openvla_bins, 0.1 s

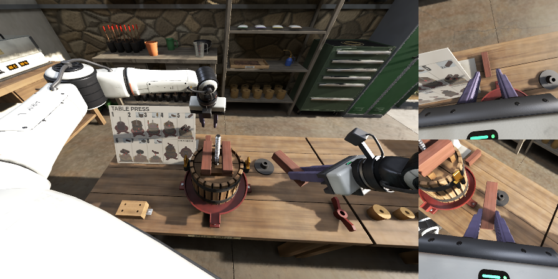R 289 110 456, -24 23 94, 90 -30 30, 31. L -1 -71 646, 3 39 92, 100 6 -6, 43. Base. Camera 616, 0 -72 -70

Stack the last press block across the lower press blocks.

114 124 118 128 118 119 0 128 140 141 127 127 127 86 128 128 128
